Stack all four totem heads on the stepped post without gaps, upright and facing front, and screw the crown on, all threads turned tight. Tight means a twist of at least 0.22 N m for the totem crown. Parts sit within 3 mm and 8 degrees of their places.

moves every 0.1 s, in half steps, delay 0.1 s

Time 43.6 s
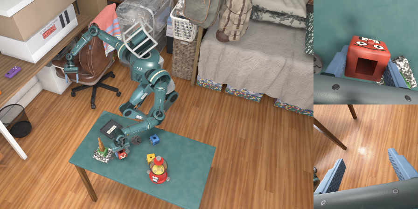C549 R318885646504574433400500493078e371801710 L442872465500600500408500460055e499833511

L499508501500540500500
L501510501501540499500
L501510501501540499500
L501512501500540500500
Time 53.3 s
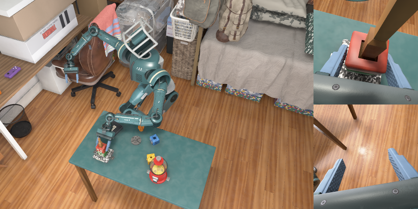C549 R318885646504574433400500493078e371802710 L408869472474571434407499536068e497840512

hold
hold
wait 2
R500484500 L504490510
R500464500 L510476521
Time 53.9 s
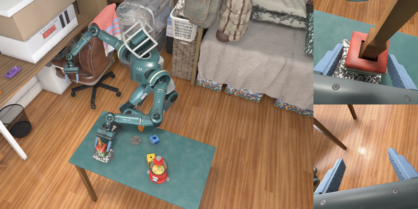C549 R318885646504574433400500493078e371801710 L408869472474571434407499536077e497840512

R500432500 L515460535
R500408500 L518448544
R500394500 L517426540
R500398500e528448497 L513406527
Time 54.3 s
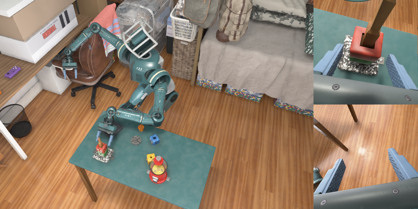C549 R318870646504574433400499493078e374795712 L411860480474571434407499536077e499838511

R500422500 L506392511
R500450500 L499388501
R500478500 L497388494499498499500
L496394493
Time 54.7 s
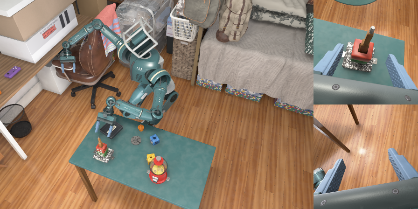C549 R318856646504574433400500493078e379787712 L412837482473571434407499536077e496830511

L496420493
L497448494
R500500500 L500476497
hold
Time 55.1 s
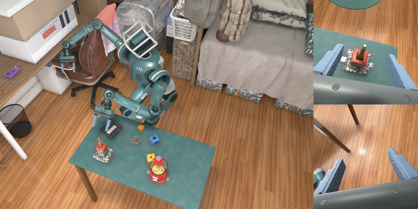C549 R318855646504574433400500493078e379787712 L412823481474571434407499536077e490822512

L500498500
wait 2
B500502504
B500505510
B500509518
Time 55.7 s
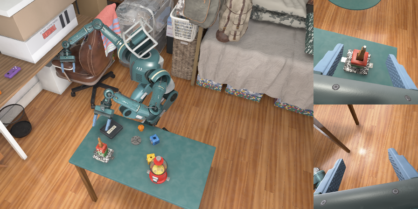C549 R318855645504574433400500493078e379787711 L412822480474570434406499535077e491821512

B500513525
B500517532
B499521538
B499524545
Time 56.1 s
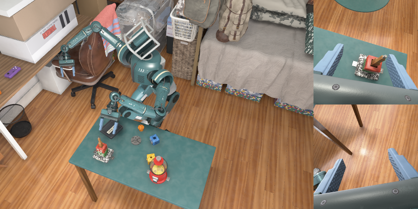C549 R322855630509574434401500486078e378787700 L426822472479570432404499529077e502821509

B499527551
B499530556
B499532561
B498534565
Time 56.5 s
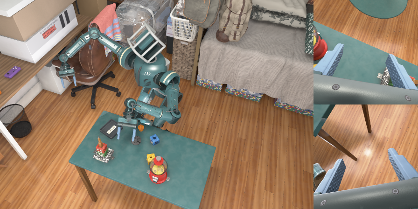C549 R332855599518574436404500472078e377787676 L458822458489570430401499515077e528821505

B498536569
L500500500 B497539572
B498540575
B497540576
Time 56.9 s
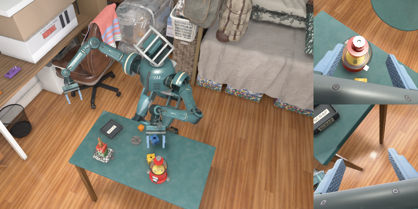C549 R353855560531574441411500454078e383787644 L504822445503570429400499496077e564821505

B497540577
B497540577
B498540577
B498540575
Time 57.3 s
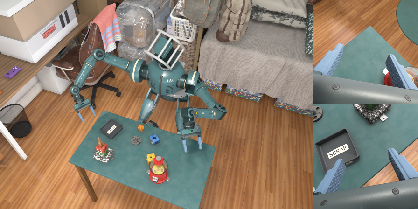C549 R385855521543574449423500436078e396787610 L558822443518570431404499474077e603821515

B498539573
B498537570
B498535567
B498533563
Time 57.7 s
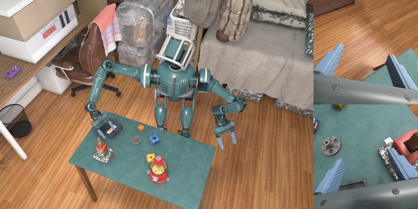C549 R424855491553575459439500421078e415787580 L610822452532570437411499454077e638821531

B498531558
B499528553
B499525547
B499521542
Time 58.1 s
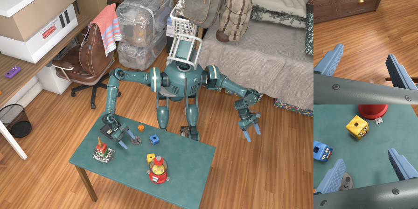C549 R459855474559575469453500412078e435787560 L649822467543570443421499439077e663821550

B499518535
B500514528
B500511520
B500507513
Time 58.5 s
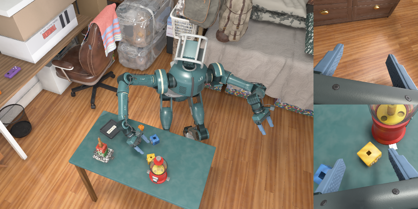C549 R482855466562575475463500407078e449787550 L671822479548570448427499431077e677821563

hold
hold
hold
hold
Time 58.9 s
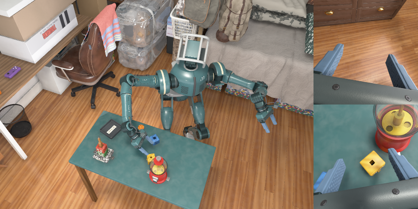C549 R487855465562574476465500406078e452787548 L676822482550570449429499430077e679821566

hold
hold
R500500500500506500500
R503502500499512499500
R507506501499522496500
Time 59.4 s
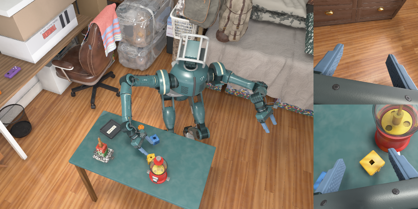C549 R487855465562574476464500407078e452786548 L676822482550570449429499430077e679821566

R508510503497530494500
R513512504496536493500
R516514504494538491500
R518514504494538491500
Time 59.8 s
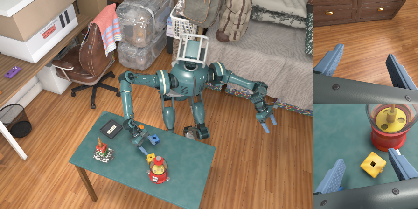C549 R489857465559571462446500416078e450784553 L676822482550570449429499430077e679821566

R518514507493538493500
R520512509492538494500
R521512507493538496500
R523512509493538496500
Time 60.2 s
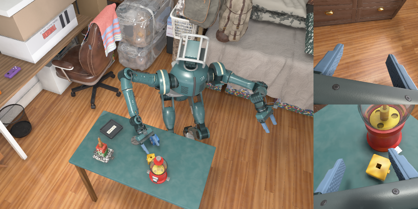C549 R493860467550566444425500433078e448783558 L676822482550570449429499430077e679821566

R524512510493538496500
R524510510494538497500
R525508511496538499500
R528506511496538499500e526488475
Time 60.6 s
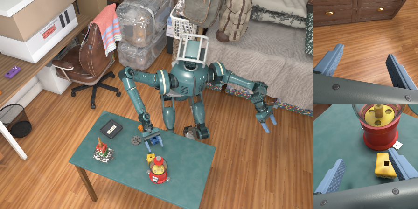C549 R498862469535561429410500456078e450781558 L676822482550570449429499430077e679821566

R528506514496538499500e527492468
R525504514497538500500e530494462
R525502517499538501500e530498459
R524504521500538500500e531504458
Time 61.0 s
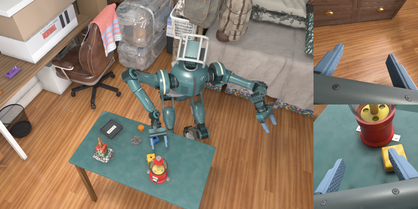C549 R504863471514559421402500482078e456778551 L676822482550570449429499430077e679821566

R522504523500538500500e534506455
R520502523501538501500e537508455
R517502526503538500500e538508456
R513502530503538500500e536510459
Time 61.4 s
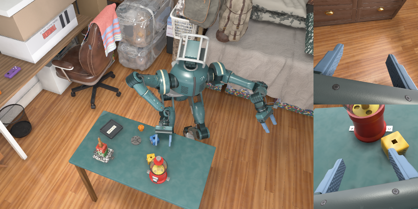C549 R509863476492559420400500510078e463779542 L676822482550570449429499430077e679821566

R510502533504538499500e533514462
R505502537506538500500e526518466
R500502540507538499500e517520472
R494504542509538497500e510522476
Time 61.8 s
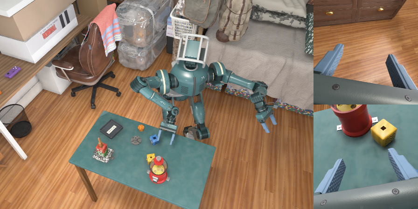C549 R511863482471562427407500537078e470782535 L676822482550570449429499430077e679821566

R487506544507538496500e500526480
R483506545509536494500e493528484
R478508547509536494500e490520490
R474510548509536492500e494514497
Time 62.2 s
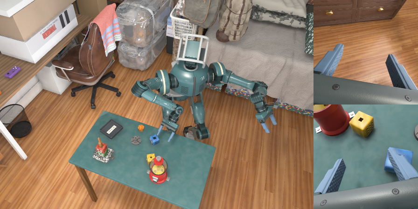C549 R509865491455567441420500560078e471787530 L676822482550570449429499430077e679821566

R473514546509536492500e490510501
R470518544507536493500e487512501
R469522537506534494500
R474522522504528496500
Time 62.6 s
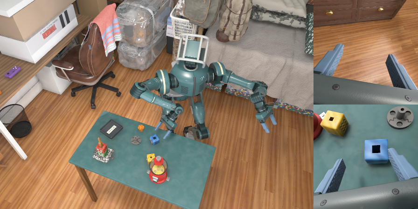C549 R503867501446573458439500579078e468790530 L676822482550570449429499430077e679821566

R483518511501518496500
R491512503501508499500
R497504500
hold
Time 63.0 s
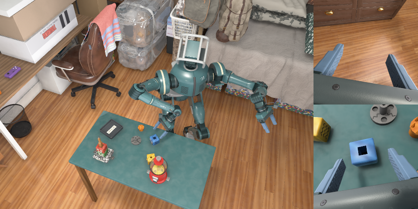C549 R499871504443575467450500587078e467792530 L676822482550570449429499430077e679821566

hold
R494508494
R490518487
R482534481500502500500
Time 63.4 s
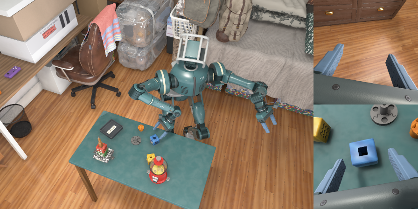C549 R498872503443575467450500587078e467792530 L676822482550570449429499430077e679821566

R476544476499502499500
R475550477
R477544483500500500490
R483534489
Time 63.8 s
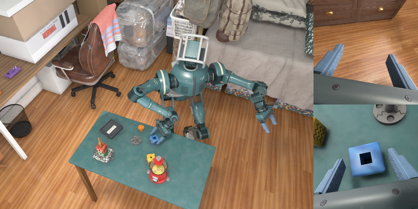C549 R494881499443575468451500587077e465797528 L676822482550570449429499430077e679821566

R487524493e490520496
R494514497e490514499
Re494506500
R500500500
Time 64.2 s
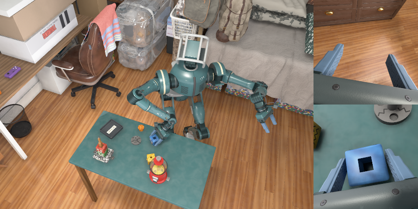C549 R491886498443575468451500587068e464800527 L676822482550570449429499430077e679821566

R500498500500500500477
hold
hold
hold
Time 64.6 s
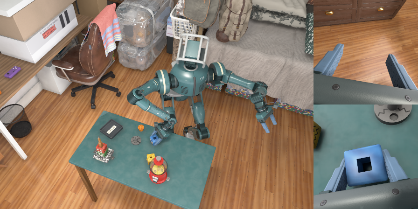C549 R491886498443575468451500587056e464800527 L676822482550570449429499430077e679821566

hold
hold
R500486500
R499466499
R494440497500498500500
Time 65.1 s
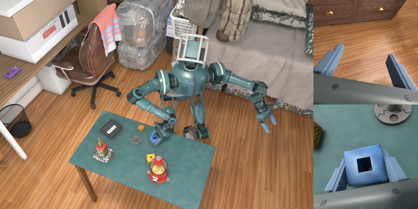C549 R491884497443575468451500587056e464800528 L676822482550570449429499430077e679821566

R489420494500494500500
R475406486500488500500
R458404477500484500500
R442408470500480500500e422508583
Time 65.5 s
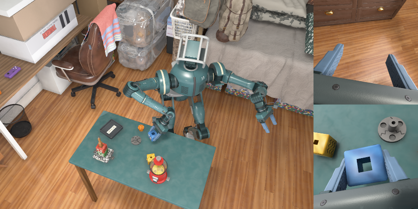C549 R488867495445576464446500584056e457794537 L676822482550570449429499430077e679821566

R432416468500476500500
R424424468500474500500
R417432475500474500500
R407442488500474500500
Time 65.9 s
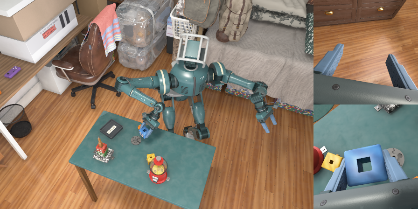C549 R473850489452576456432501574056e441799554 L676822482550570449429499430077e679821566

R400454498501474501500
R398460502500474503500
R397460504499478501500e490642530
R397460504499480501500e503602520
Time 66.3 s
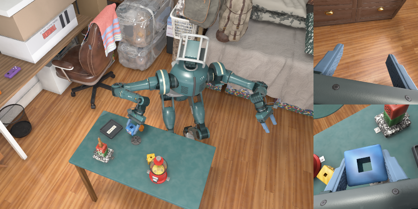C549 R453841488462576447420501560056e429826567 L676822482550570449429499430077e679821566

R394458504500482503500e507564510
R395454499500482503500e504534504
R398454497499482501500
R400456492499482501500
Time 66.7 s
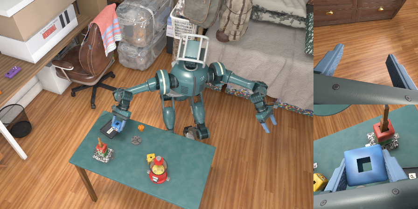C549 R431832488469576443413501549056e430842570 L676822482550570449429499430077e679821566

R405460487499482501500
R428472481497486503500
R455486480497490503500
R480494486
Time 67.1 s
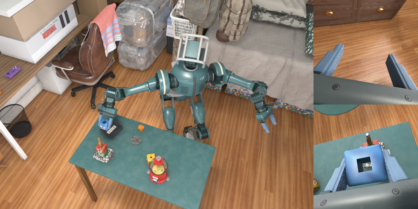C549 R414827486475575439408501539056e430840569 L676822482550570449429499430077e679821566

hold
hold
R500498500
R499500499
R494500489
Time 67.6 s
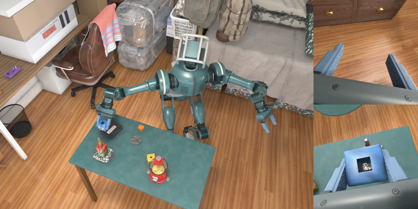C549 R413826484475575439407500537056e430839569 L676822482550570449429499430077e679821566

R489502474501500501500
R479506453
R472508440
R473506448500500500500
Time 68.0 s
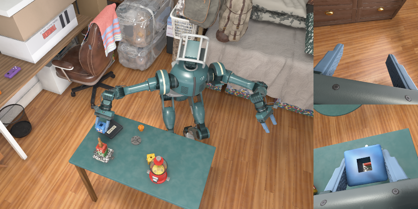C549 R410827479475575439407499537056e429834569 L676822482550570449429499430077e679821566

R482504462
R490504476
R494508486
R497518494
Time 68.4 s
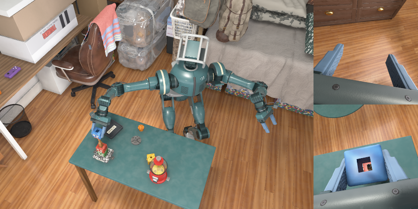C549 R406828471475576440407499537056e429825567 L676822482550570449429499430077e679821566

R499532499
R500552500
R499566501
R499562501
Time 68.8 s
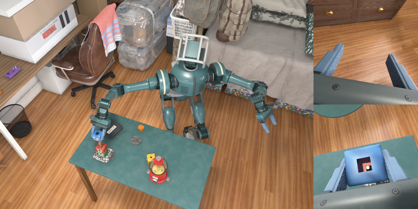C549 R406835470475575439407499537056e429829568 L676822482550570449429499430077e679821566

R500548500
R500534500
R500530500
R500534500
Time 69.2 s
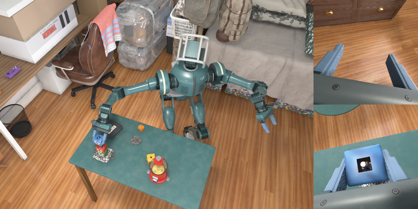C549 R406846470475575439407499537056e430837569 L676822482550570449429499430077e679821566

R500540500e501520510
R500542500
R500534500
R500526500
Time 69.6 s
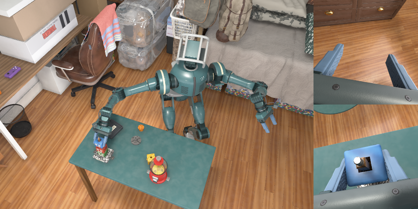C549 R406853470475575439407499537056e430842571 L676822482550570449429499430077e679821566

R499518499
hold
hold
hold
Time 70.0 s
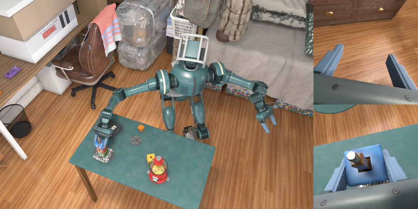C549 R406857470475575439407499537056e430844572 L676822482550570449429499430077e679821566

R499504499503500500522
hold
R500502500500500500500
hold
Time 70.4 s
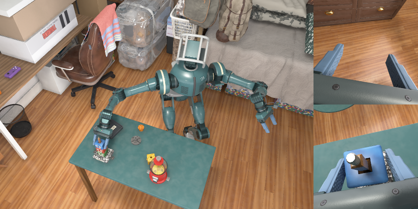C549 R406858470475576440407498537073e430843571 L676822482550570449429499430077e679821566

hold
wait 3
R503490509
R507480516
R511466526
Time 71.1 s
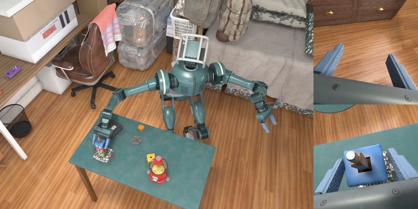C549 R406857470475576440407499537078e430844572 L676822482550570449429499430077e679821566

R514460531
R513462530
R511472523
R506486511
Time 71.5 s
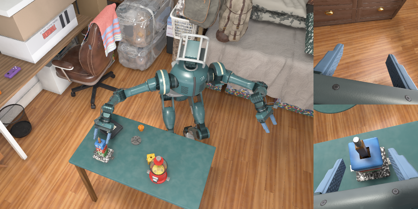C549 R408850476475575439407499537078e431847573 L676822482550570449429499430077e679821566

hold
R500500500
hold
R500498500
R500490500e499488501 L500492500e500492500
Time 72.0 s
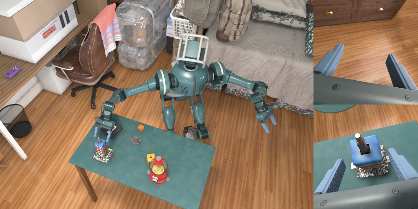C549 R409848478475576440407499537078e431847573 L676822482550570449429499430077e679821566

R500476500e499474501 L500476500e500476500
R500460500e500460500 L500460500e499462499
R500450500e500452497 L500448500e499452499
R500448500e499448499 L500446500e499450499
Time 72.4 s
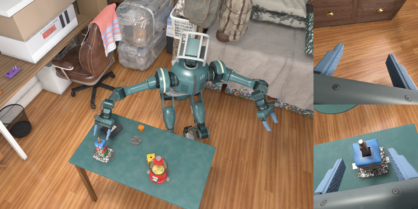C549 R409841478475575439407499537078e431842573 L676816482550570449429499430077e679817566

R500452500e499452499 L500450500e499452499
R500458500e500458500 L500458500e500458500
R500460500e500460500 L500460500e500460500
R500462500e500460500 L500462500e501462501
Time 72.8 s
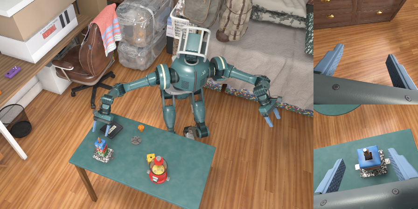C549 R409832478475576440407499537078e430832573 L676806482550570449429499430077e679807566

R500460500e500460500 L500460500e500460500
R500466500e501464501 L500466500e501462501
R500480500e503476503 L500480500e503474503
hold
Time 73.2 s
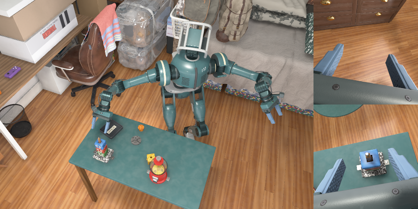C549 R409824478475576440407499537078e430824573 L676798482550570449429499430077e679799566

L500502500
hold
hold
hold
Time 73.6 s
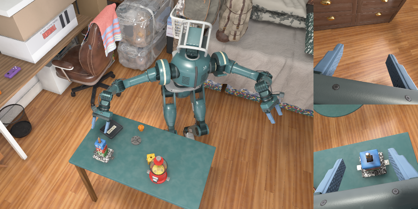C549 R409824478475576440407499537078e431823573 L676799482550570449429499430077e679798566

B500498500
B500494499
B500488499
R497502500 B501482498
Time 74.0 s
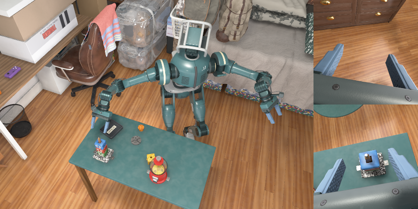C549 R408824478474575440407499537078e430823573 L674798482550570449429499430077e678798566

B501477498
B501473497
B501469497
B501465496
